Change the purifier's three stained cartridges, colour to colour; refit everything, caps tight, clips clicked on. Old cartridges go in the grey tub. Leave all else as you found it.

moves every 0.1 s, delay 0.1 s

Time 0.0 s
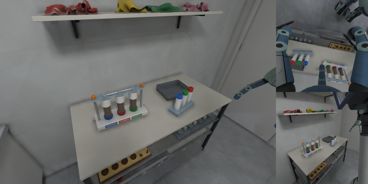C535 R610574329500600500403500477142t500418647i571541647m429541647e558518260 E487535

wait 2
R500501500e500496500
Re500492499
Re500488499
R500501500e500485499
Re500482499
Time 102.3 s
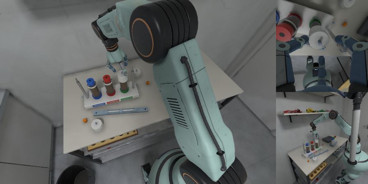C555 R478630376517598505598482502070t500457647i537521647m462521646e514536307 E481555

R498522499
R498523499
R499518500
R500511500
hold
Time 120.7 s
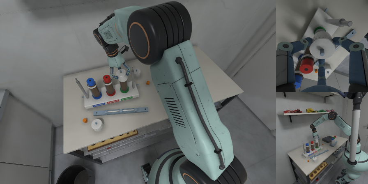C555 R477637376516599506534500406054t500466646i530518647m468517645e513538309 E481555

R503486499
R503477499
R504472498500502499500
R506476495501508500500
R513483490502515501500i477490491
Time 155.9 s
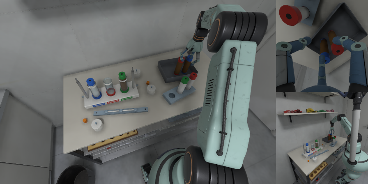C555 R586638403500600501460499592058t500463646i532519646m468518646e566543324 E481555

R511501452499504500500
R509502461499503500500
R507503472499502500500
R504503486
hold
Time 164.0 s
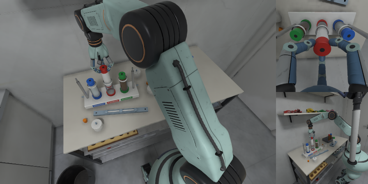C555 R455625369500600500403500524036t500474647i523513646m478513647e509538306 E481555

R500535499
R500529500
R500522500500500500500
R500517500
R500511500
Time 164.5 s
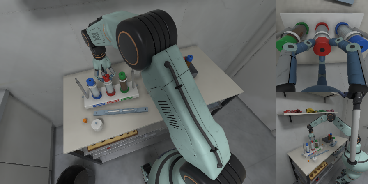C555 R455640369500600499403500524036t500474647i523513646m478513647e507542309 E481555

R500506500
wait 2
Rt500505498i493496497m506496498
Rt500499500i499500500m501500500
Rt500498500i502501500m498501500
Rt500496500i504502500m497502500
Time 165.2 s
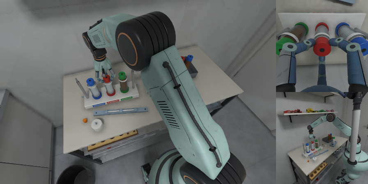C555 R455641369500600500403500524039t500473647i524514647m476514647e506543309 E481555

Rt500490500i509505500m491505500
Rt500490500i508505500m491505500
Rt500494500i505503500m494503500
hold
hold
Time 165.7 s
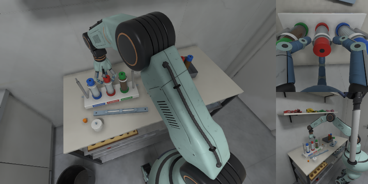C555 R455641369500600500403500524058t500463647i532518647m468518647e506543309 E481555

hold
R500488500
R502476500
R510475502
R520481505
R535488510
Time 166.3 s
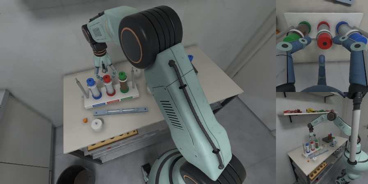C555 R459632370500600500403500524058t500463647i532518647m468518647e510538307 E481555

R546493513
R542499512
R531503509
R516504504
hold
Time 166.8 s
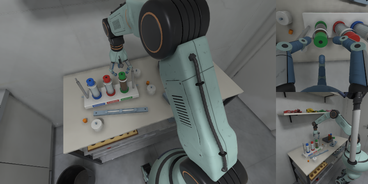C555 R477631376500600499403500524058t500463647i532518647m468518647e519534308 E481555

hold
hold
R499511501
R498521502
R499522501
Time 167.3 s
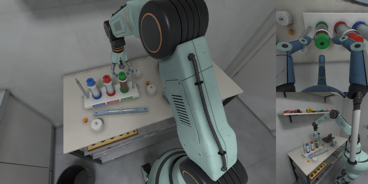C555 R477636376500600499403500524058t500463647i532518647m468518647e518536310 E481555

R500516500
R500509500
R500503500
hold
R500500500
Rt500505500i496498500m505498500
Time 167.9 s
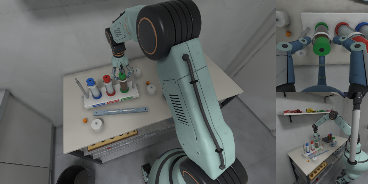C555 R477641376500600500403500524058t500463647i532518647m468518647e517537311 E481555

hold
Rt500505500i496498500m505497500
Rt500505500i496498500m504497500
Rt500505500i496498500m504497500
Rt500505500i496498500m505497500
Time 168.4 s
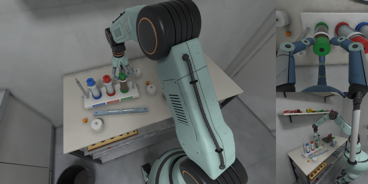C555 R477641376500600500403500524044t500471647i527516647m474515647e517537311 E481555

Rt500505500i496498500m505497500
Rt500501500i496498500m505497500
Ri496498500m500500499
Rt500504499i496498499m505497498
Rt500510497i492495497m510494496
Rt500510496i491495496m512493495
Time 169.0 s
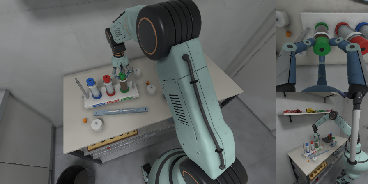C555 R477641376500600500403500524038t500473647i523514647m477513647e517537311 E481555

hold
Ri491495496
Rt500508497m510493496
hold
hold
R500490500
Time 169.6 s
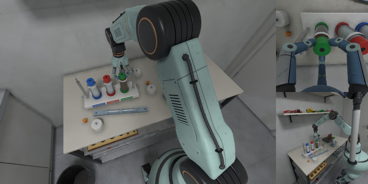C555 R477641376500600500403500524037t500474646i523513646m478513647e517537311 E481555

R500480500
R500472500
R500467500
R500462500
R500461500t500510497i489493496m512492495
